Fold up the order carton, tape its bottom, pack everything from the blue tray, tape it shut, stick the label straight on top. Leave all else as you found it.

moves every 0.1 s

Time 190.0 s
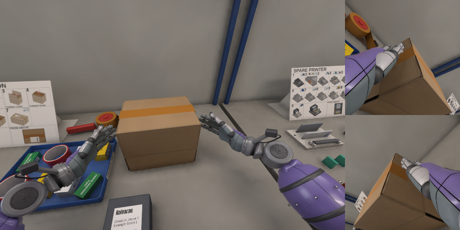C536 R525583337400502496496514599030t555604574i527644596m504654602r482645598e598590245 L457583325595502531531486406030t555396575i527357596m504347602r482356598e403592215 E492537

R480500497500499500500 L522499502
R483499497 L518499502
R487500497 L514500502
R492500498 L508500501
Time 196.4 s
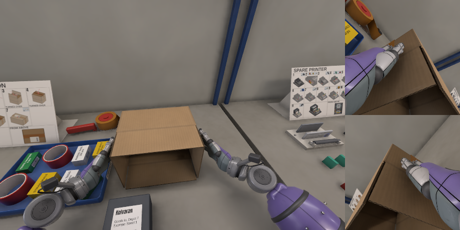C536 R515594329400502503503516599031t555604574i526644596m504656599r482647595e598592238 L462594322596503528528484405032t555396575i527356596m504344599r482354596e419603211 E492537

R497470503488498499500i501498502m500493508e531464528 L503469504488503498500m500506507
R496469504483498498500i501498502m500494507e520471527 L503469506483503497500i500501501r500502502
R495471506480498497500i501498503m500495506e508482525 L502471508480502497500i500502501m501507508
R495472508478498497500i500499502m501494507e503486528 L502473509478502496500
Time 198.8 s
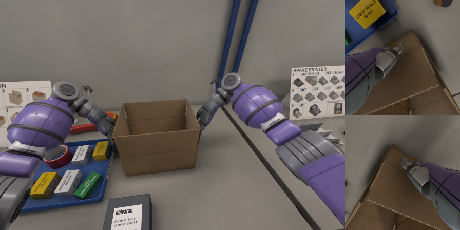C536 R511585359403517485518598489030t555604574i527643597m505654601r482647595e576563297 L458585352598516510515402516030t555396575i526357597m505346602r482355598e416568277 E492537

Lr501500500
R503499500 L497499500
R512498502m500488512 L487498498
R520489501501501503500i500500499 L481489496502499497500
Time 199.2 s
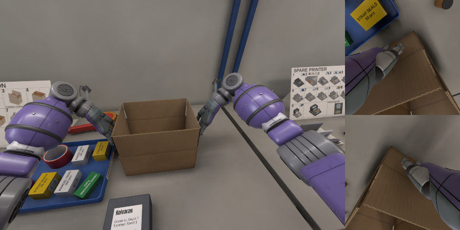C536 R514585359402516485517598489026t555604574i526643598m505648608r482647595e577563296 L456584351598516510514402515027t555396575i527357596m505352607r483355598e415568276 E492537

R523477499504501503500i500501499m499492507 L478477493505499498500m500507506
R523466496507500502500m500505495 L479465490508500500500m500495496e478491489
R521456494509500502500m500509492 L481456488509500501500m499491492e475486488
R518448492512500502500m500510491 L484449487512500501500m499492492e472482486
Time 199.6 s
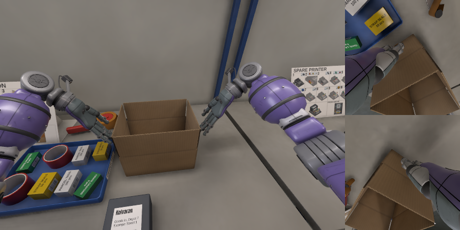C536 R523571357402514487515599498027t555604574i526644597m504647608r482647595e585559294 L447571348598514512514401505028t555396575i527357596m505351608r483355598e406564272 E492537

R516445490514500502500m500506494 L487445486514500501500m500496495e474482486
R514443488516500502500 L490443484515500502500m500498497
R513442487516500503500 L491442484516500502500
R513443487516500503500 L491442485516500502500m500499499
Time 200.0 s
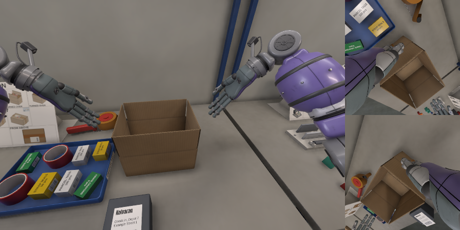C536 R529546353401514490512597521030t555604574i526644597m504653602r482647595e594553290 L442546341598514516517403483030t555396575i527357596m504347602r483355598e397557267 E492537

R513445488515499502500e514481495 L491444486515501502500
R509460492510499502500 L494461489511501501500
R503483497504500501500 L498483495
R500498500
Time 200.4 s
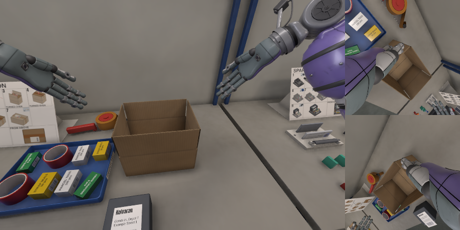C536 R533530349401514492510593535030t555604574i526644597m504653602r482647595e598547289 L440530337598514518519407468030t555396575i527357596m504346602r483355598e394552266 E492537

hold
hold
hold
R500498500 L500499500
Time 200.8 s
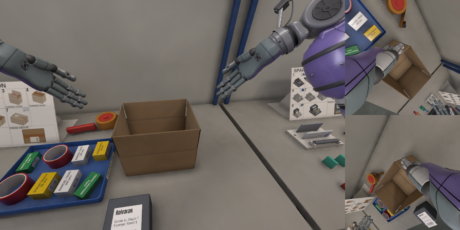C536 R533530349401513492510593535030t555604574i526644597m504653602r482647595e598548289 L440530337598513517518407468030t555396575i527357596m504346602r483355598e394552266 E492537

R500492500501500500500e498494500 L500493500501500500500e500493498
R500483499e497486499 L500483499e501483497
R500474498501500500500e495479498 L500474498501500500500e502475497
R500470498501500500500e494475499 L500470498501500500500e504471498
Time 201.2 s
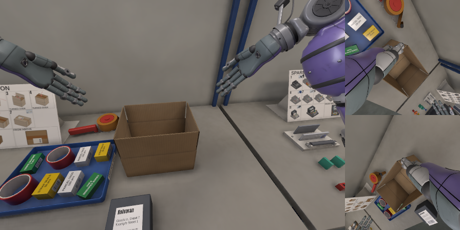C536 R533528351401513492510593536030t555604574i526644597m504653602r482647595e596547291 L440528338598513517518407467030t555396575i527357596m504346602r483355598e394551267 E492537

R500472499e494474498 L500472499e505472497
R500479500e495476495 L500478499e505475495
R500479500e495476495 L500479500e505475495
R500481500500500500500e495478494 L500482500e506476494
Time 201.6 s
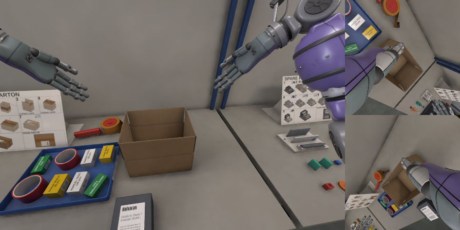C536 R532527356401513492509592537030t555604574i526644597m504653602r482647595e593547295 L439527343598512517518408466030t555396575i527357596m504346602r483355598e395549271 E492537

R500483500e493478494 L500483500e507476494
R499488501e491480493 L500487501e509478494
R499496503498500500500e490483492 L500495503499500500500e511482493
R499504504e491493496 L499504504498499500500e508492497
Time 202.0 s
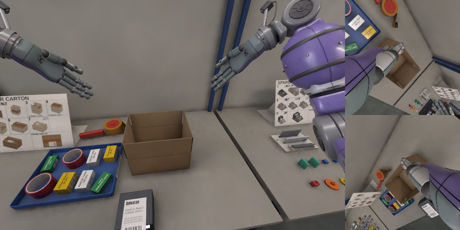C536 R531531364401513492509593537030t555604574i526644597m504653602r482647595e588547300 L438531352598513517518407466030t555396575i527357596m504346602r483355598e398549277 E492537

R500507503 L500507503
hold
hold
hold
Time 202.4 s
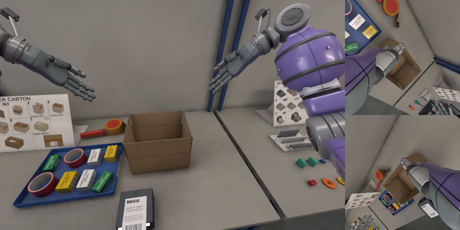C536 R531534366401513492509593536030t555604574i526644597m504653602r482647595e587549300 L438534353598513518518407468030t555396575i527357596m504346602r483355598e399551277 E492537

B500501499
B499503492
B497508480
B496515466
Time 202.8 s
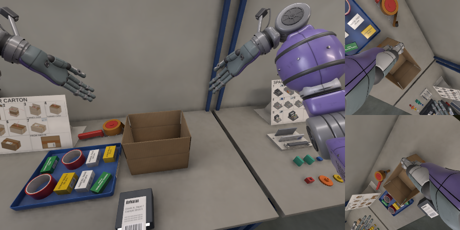C536 R531534366401513492509593536030t555604574i526644597m504653602r482647595e587549300 L437534353598513518518407468030t555396575i527357596m504346602r483355598e399550277 E492537

B495520454
B493525443
B492528436
B492531429
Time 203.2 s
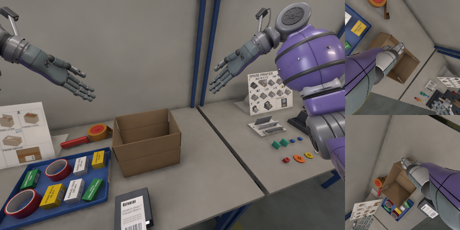C536 R531534366401513492509593536030t555604574i526644597m504653602r482647595e587549300 L438533353598513518518407468030t555396575i527357596m504346602r483355598e399550277 E492537

B492533424
B492533424
L499500501 B492533424
B493531429
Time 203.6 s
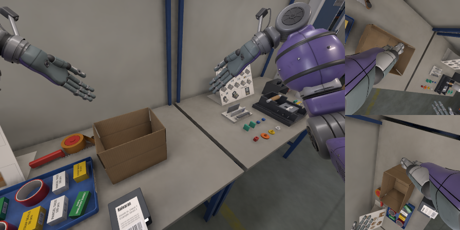C536 R531533366401513492509593536030t555604574i526644597m504653602r482647595e587549301 L437533353598513518518407468030t555396575i527357596m504346602r483355598e399550277 E492537

B493529434
B494525442
B495519454
B496514467
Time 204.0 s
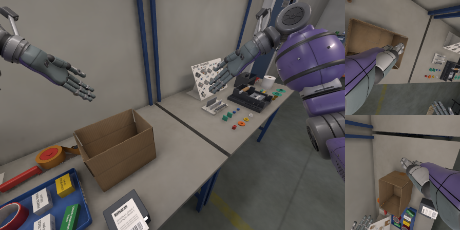C536 R531533366401513492509593536030t555604574i526644597m504653602r482647595e588549301 L437533353598513518518407468030t555396575i527357596m504346602r483355598e399550278 E492537

B497509479
hold
hold
hold
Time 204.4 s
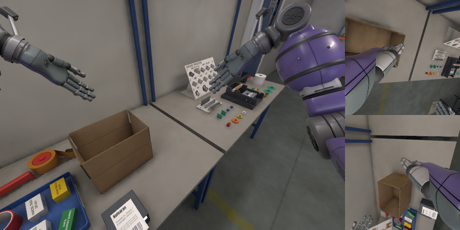C536 R531533366401513492509593536030t555604574i526644597m504653602r482647595e587549301 L437533353598513518518407468030t555396575i527357596m504346602r483355598e399550277 E492537

hold
hold
hold
R500500500 L500500500 E509502
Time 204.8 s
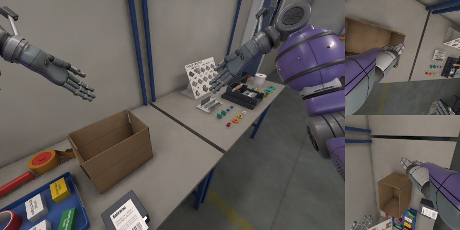C536 R531533366401513492509593536030t555604574i526644597m504653602r482647595e587549300 L437533353598513518518407468030t555396575i527357596m504346602r483355598e399550277 E492537

E532507
E565513
E598519
E624523
